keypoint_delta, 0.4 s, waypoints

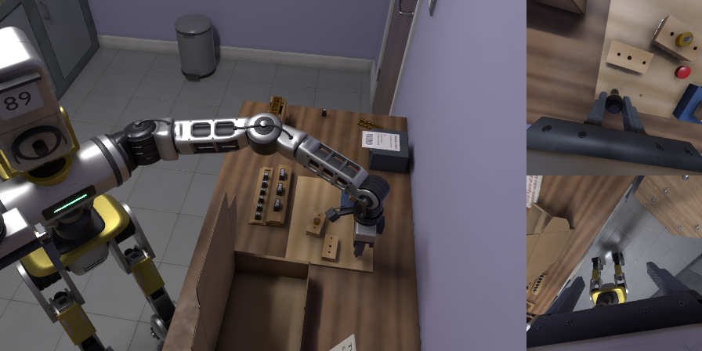R -364 608 348, 0 100 0, -75 0 -66, 110. L 243 995 685, 0 100 0, 16 0 99, 28. Base. Camera 1057, 0 73 68, 100 0 0

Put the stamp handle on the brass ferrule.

R500500500 L477466522491499491512499509 B500500500
